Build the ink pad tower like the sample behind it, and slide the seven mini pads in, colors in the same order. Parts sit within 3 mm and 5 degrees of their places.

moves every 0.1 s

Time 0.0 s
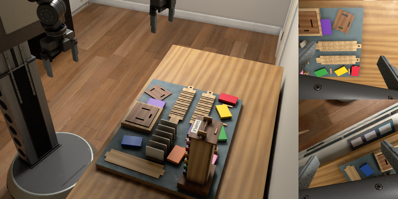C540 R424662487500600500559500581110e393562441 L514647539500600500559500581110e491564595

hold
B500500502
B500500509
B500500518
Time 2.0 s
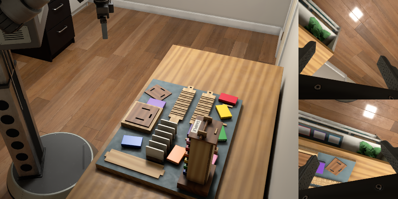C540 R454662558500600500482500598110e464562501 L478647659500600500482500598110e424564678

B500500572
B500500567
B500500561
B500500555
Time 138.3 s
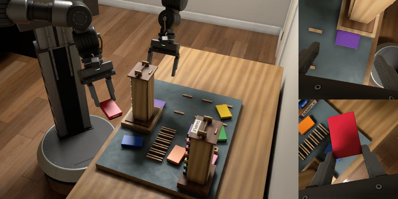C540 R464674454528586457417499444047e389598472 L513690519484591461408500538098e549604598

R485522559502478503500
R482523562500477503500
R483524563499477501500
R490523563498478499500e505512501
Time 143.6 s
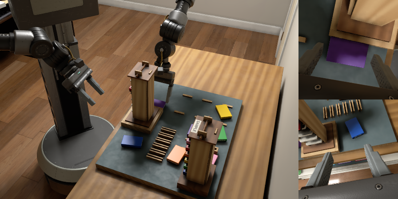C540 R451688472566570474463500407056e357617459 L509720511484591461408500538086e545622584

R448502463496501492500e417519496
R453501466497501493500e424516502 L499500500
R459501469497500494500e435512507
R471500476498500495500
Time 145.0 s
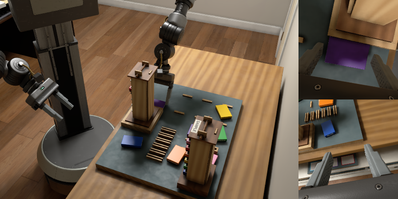C540 R429688455574561470462500407056e318625461 L508722511484591461408500538086e545623583

L500512500
L500507500
hold
hold
L500500501500500500485
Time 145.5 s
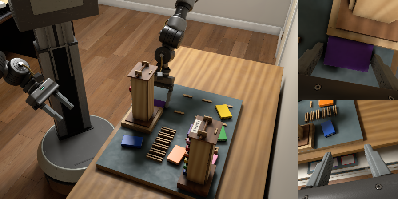C540 R429688455574561470462500407056e318625461 L508726511484591461408500538086e544626582

hold
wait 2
L500500500500500500493
hold
L500499500
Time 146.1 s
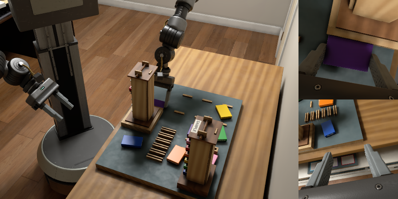C540 R429688455574561470462500407056e318625461 L509726511484591461408500538075e544626582

L500495500
L500489500
L503484501500500501500
L507482502
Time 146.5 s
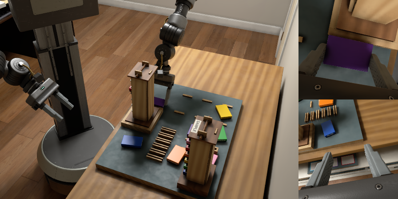C540 R429688455574561470462500407056e318625461 L509722511484591461408500538075e545623584

L515494507
L520507511
L519512510
L513509505500500499500
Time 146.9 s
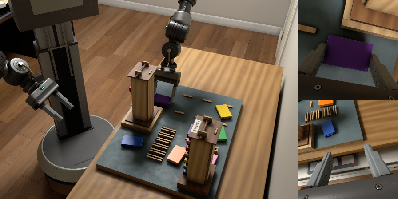C540 R429688455573561470462500407056e318625461 L516722515483591461408499538075e547623589

L507504502
R499500500
hold
hold
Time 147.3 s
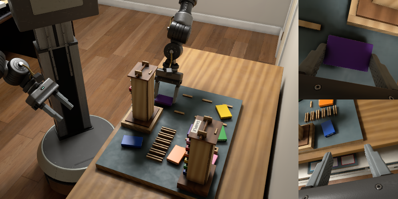C540 R429688455574561470462500407056e318625461 L518724515484591461408500538075e547624589

hold
hold
L499500500
L499502500
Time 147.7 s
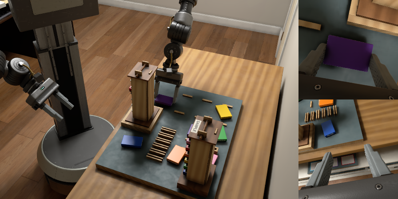C540 R429688455573561470462500407056e318625461 L518724515484591461408500538075e547624589

L499504500
L500505500
L501506500
hold
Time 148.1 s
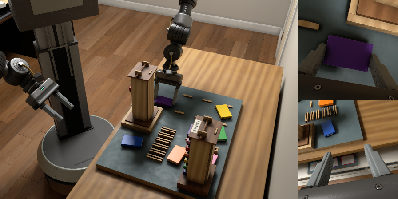C540 R429688455573561470462500407056e318625461 L518726515484591461408500538075e546625589

hold
hold
L500501501500500500510
hold
hold
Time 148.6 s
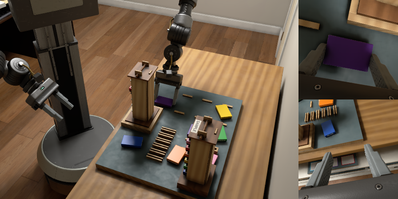C540 R429688455574561470462500407056e318625461 L518726515484591461408500538082e546625589

hold
L500497500
L500491502
L501485504500502498500
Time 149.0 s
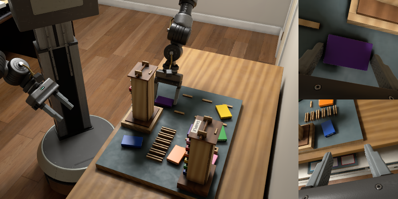C540 R429688455573561470462500407056e318625461 L518725516484591461408500538085e547624590

L500482505501506496500
L498483504501512493500e500483495
L495487503502519489500e498482488
L494493502503524485500e495484480
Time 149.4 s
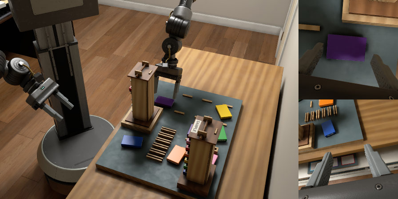C540 R429688455573561470462500407056e318625461 L517718518488593465416509553085e547618588

L493496501504527484500e493492478
L493498501504528484475e492497479
L494499501505529483500e492496476
L495500501505529483500e489493474
